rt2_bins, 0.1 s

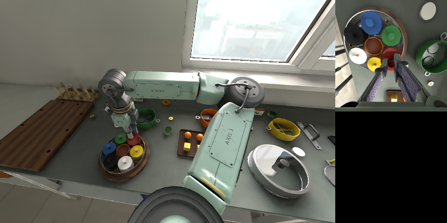R 529 214 107, 0 0 -100, 100 1 0, 14. Base. Camera 237 12 552, 70 10 -70, 14 -99 0

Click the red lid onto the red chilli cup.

0 128 128 125 128 128 128 255 128 128 128
